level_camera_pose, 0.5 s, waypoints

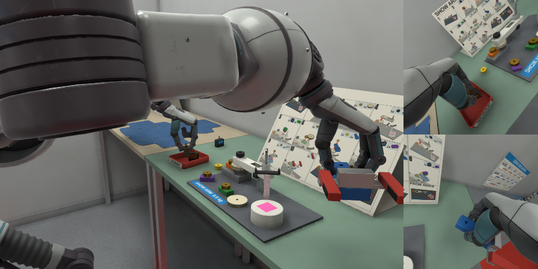R 292 263 608, 0 100 0, 99 0 -16, 29, tips 22 33 153, 31 83 155, 6 83 155. L -67 385 1160, 4 100 1, -98 4 -18, 7, tips 21 -37 153, 24 -73 155, 9 -55 81. Base. Camera 458, -1 28 96, 100 2 0
R573566402500600500599500484029t500500500i500500500m500500500 L483596540504600501402504482007t500500500i500500500m500500500 B500500500

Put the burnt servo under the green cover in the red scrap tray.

R573565402500600500599500484015t504538486i499475492m500485493 L483601540504600501402504481000t500494498i501507498
